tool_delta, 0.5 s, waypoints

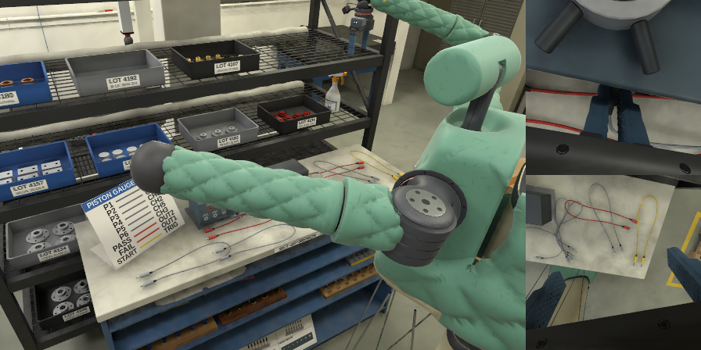R 392 404 1565, 0 100 0, 60 0 80, 110. L -79 911 1143, -16 95 28, 86 0 51, 10. Camera 957, 2 55 84, 100 -3 0

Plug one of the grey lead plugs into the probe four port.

R502502501500500500500 L500500501499502500513
